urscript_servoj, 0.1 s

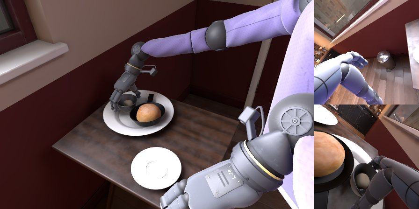R joints 29 56 -20 47 97 -57 -69, 467 -591 817, 0 0 -100, 88 47 0, 83, tips 17 -17 101, 26 98 103, 7 98 103. L joints 57 4 -67 114 18 -115 74, 413 -26 1010, 0 0 -100, -100 0 0, 83, tips 17 11 104, 26 -92 107, 7 -92 107. Torso joints 386. Camera 515 132 1364, -18 -76 -62, -97 24 -2
servoj([0.5050, 0.9720, -0.3537, 0.8154, 1.6936, -0.9926, -1.2043]) # right
rq_move(0) # right
set_thumb([0.017, -0.017, 0.101]) # right
set_index([0.026, 0.098, 0.103]) # right
set_middle([0.007, 0.098, 0.103]) # right
servoj([1.0032, 0.0770, -1.1731, 1.9923, 0.3223, -2.0141, 1.2987]) # left
rq_move(0) # left
set_thumb([0.017, 0.011, 0.104]) # left
set_index([0.026, -0.092, 0.107]) # left
set_middle([0.007, -0.092, 0.107]) # left
set_torso([0.386])

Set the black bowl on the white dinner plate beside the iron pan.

servoj([0.4772, 1.0130, -0.3442, 0.8936, 1.6949, -0.9978, -1.1436]) # right
set_thumb([0.016, -0.017, 0.101]) # right
set_middle([0.007, 0.098, 0.104]) # right
